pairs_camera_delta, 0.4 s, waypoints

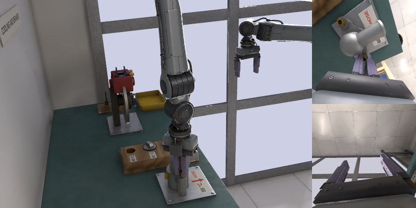R 427 -150 1623, 7 92 40, -92 21 -32, 94. L 80 205 1069, 7 91 40, 89 13 -45, 12. Base. Camera 715, -7 -92 -40

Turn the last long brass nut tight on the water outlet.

R: position x=+0 y=+0 z=+0 | L: position x=+0 y=+0 z=-1 rotation rx=+0.3 ry=+7.1 rz=+2.6 grip=+15 | base forward=+0 left=+0 turn_left=+0.0
